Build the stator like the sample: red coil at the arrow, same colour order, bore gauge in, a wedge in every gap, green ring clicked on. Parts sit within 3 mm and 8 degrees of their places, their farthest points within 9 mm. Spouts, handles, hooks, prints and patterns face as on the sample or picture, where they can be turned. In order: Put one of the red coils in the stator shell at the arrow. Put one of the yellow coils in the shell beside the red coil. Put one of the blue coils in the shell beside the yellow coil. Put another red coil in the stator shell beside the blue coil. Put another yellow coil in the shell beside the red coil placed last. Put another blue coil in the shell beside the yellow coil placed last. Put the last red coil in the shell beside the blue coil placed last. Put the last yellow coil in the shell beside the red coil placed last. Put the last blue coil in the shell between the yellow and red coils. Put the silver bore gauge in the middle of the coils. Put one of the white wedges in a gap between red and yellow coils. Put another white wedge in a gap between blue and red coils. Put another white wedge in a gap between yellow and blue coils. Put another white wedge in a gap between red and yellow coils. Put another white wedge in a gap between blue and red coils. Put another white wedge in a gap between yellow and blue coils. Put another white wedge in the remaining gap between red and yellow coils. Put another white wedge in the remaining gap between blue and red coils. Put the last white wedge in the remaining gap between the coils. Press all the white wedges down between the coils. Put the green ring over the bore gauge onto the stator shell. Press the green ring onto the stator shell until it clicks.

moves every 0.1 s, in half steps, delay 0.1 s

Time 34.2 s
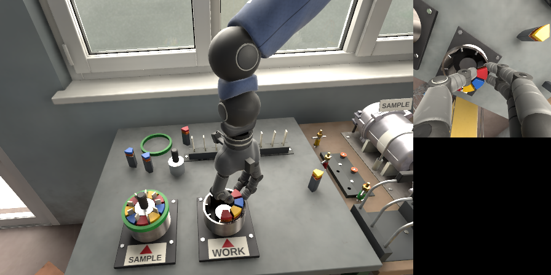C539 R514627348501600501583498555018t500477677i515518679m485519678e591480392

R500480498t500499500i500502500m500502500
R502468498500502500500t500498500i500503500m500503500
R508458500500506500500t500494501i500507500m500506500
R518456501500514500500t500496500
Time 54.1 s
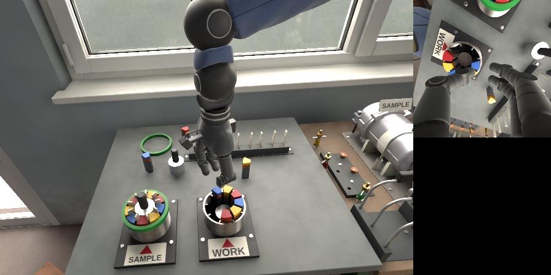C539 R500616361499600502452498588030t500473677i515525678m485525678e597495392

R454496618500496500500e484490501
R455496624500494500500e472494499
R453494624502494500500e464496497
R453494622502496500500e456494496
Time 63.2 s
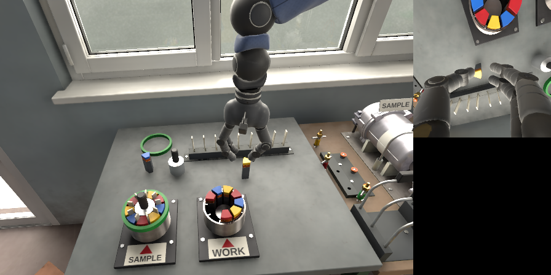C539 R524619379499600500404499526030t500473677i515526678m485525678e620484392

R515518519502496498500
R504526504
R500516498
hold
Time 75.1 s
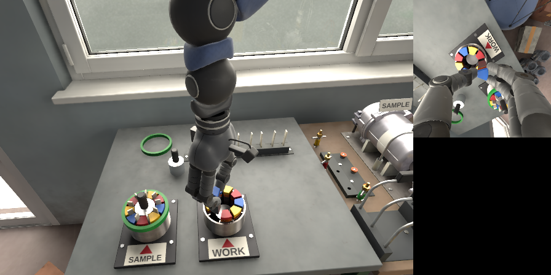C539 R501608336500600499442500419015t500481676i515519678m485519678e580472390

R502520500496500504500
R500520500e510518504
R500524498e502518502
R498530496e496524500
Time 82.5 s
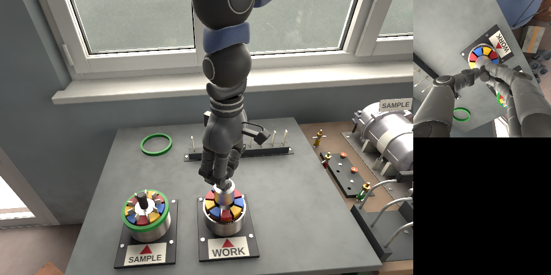C539 R507605345500600500442500419007t500486676i515515677m485516678e591468392

hold
hold
R498504498498500500500
R500512498496500502500
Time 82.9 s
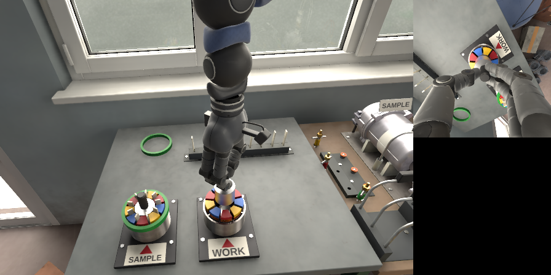C539 R507605344500600499442499419007t500486676i515515677m485516678e591469392

R500516498496500502500
R502518498
R500526498
R498530498
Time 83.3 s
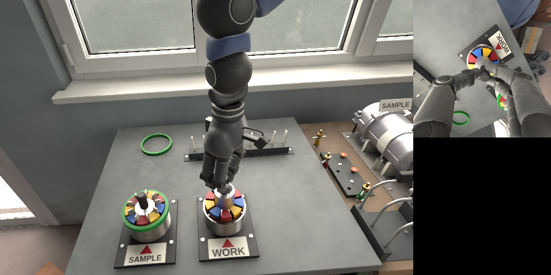C539 R508611345499600497442497419007t500486676i515515677m485516678e592473392

R498532496
R500532496e498526500
R502526498e502518502
R502516498e504516504
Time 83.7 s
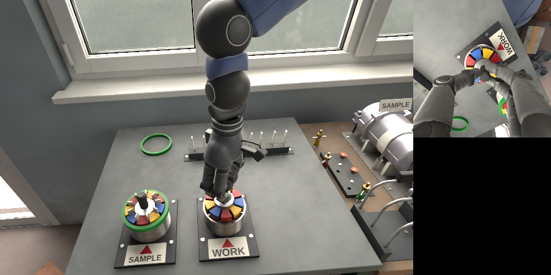C539 R508618344499600497442497419007t500486676i515515677m485516678e591479392

R498504498500500502500e502506500
R500504496
hold
hold
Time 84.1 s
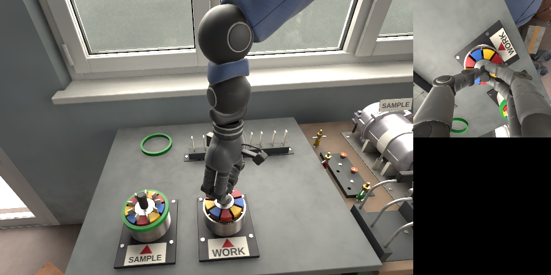C539 R507619345498600497442497419006t500486676i515515677m485516677e591479392

Rt500513495i500491497m500488496
Rt500504498i500497499m500496498
R500496498t500499500i500501500m500501500
R500494498
R500480496t500499500i500501500
R500464496
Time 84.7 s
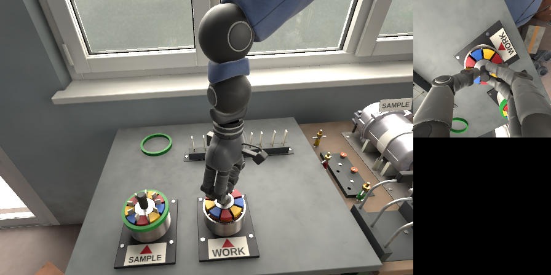C539 R508618345498600497442497419011t500484676i515517678m485518678e591478392

R500448498t500501499
R506442504500496498500
R521456523500482498500t500501499e532462499
R536480545500468500500t500498500
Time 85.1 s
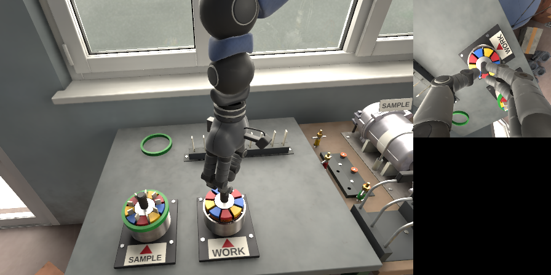C539 R510608347499600497447497415010t500485675i515517677m485518678e596470392

R557494568502454500500t500497501
R575498587502442498500e590480497
R582496595502436498500t500498501i500500501e594476493
R584496597502434498500e590480489
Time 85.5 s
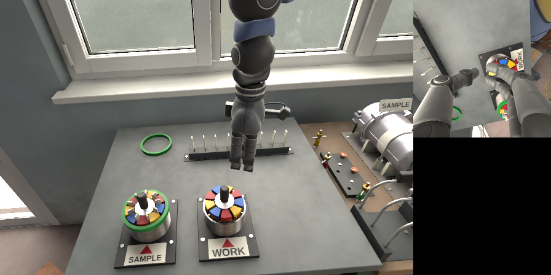C539 R524607365500600498485498401013t500482676i515517678m485518678e614465391

R584496597502434498500e586482487
R582496599502432498500e576482485
R582496597502432496500e568484485
R582496597500432496500e566496486
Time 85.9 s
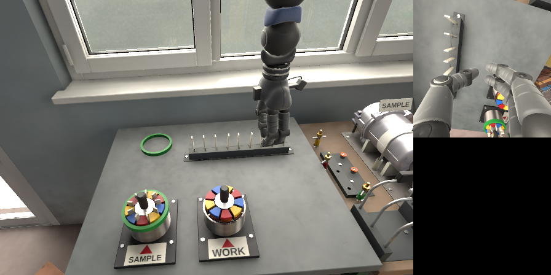C539 R543607387502600499535498406013t500481677i515517678m485517678e632461388

R580496595500436496500e577528485
R575500587502442498500e585562483
R558514566502454498500e562566488
R540526543502468498500e526544495
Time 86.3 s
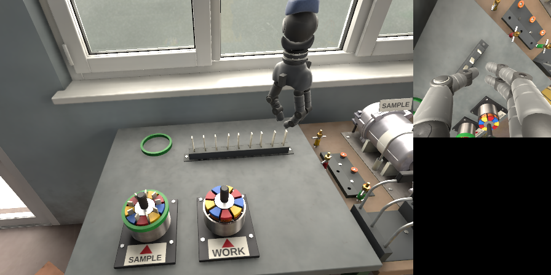C539 R559608406504600500570497429013t500481677i515517678m485517678e648470385

R517532521502482498500e500526502
R502530504e500534502
R498516496
hold
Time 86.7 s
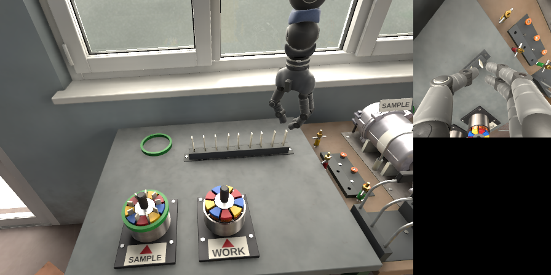C539 R561615409505600500576496435013t500481677i515517678m485517678e648474385

R500496498
hold
hold
R496506496
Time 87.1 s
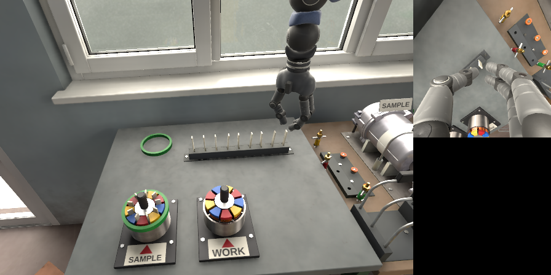C539 R561615409505600501576497435013t500481677i515517678m485517678e649475385

R494516494
R494522494
R496522494t500504500i500495499m500497500
R498522496t500505500i500494500m500496501
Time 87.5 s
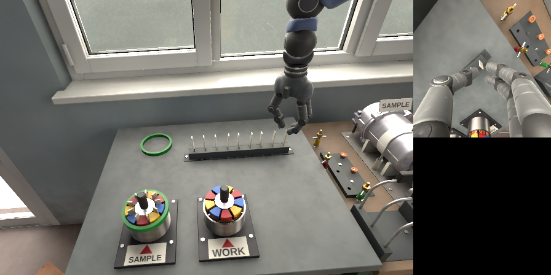C539 R560620409505600501576496435012t500482677i515516678m485517678e647478385

R498522496t500505500
R500520496t500505500i500495500m500495500
R500514496t500505500i500494500m500494500
Rt500505500m500494500
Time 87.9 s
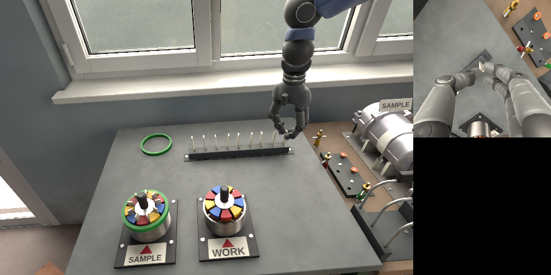C539 R560625409505600500576496435000t500489677i515510678m485512678e646481386

R498498498t500501500i500499500m500499500
Rt500508496i500494497m500494497
R500498498t500516491i500487493m500489494
Rt500522488i500482491m500484492
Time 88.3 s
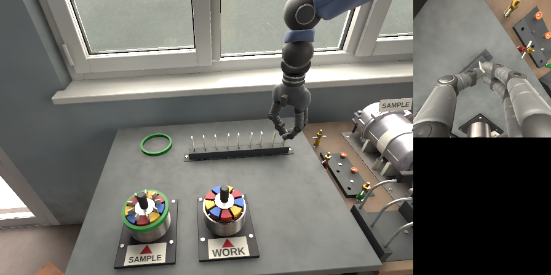C539 R560625409505600501576497435000t500492675i515508678m485506676e645481386

Rt500519490i500482491
R500488498i500481491
R500476496
R498452494
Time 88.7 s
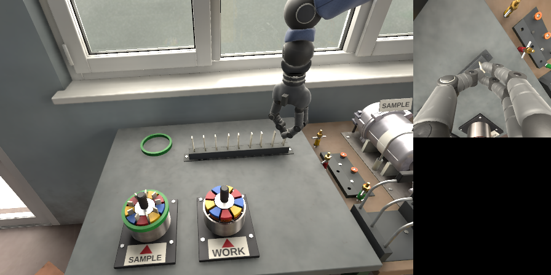C539 R560623409505600501575497435000t500494675i515507678m485503675e646480386

R496422492500496500500e510460496
R489404484500486500500
R479398473500472500500
R468414457500456498500
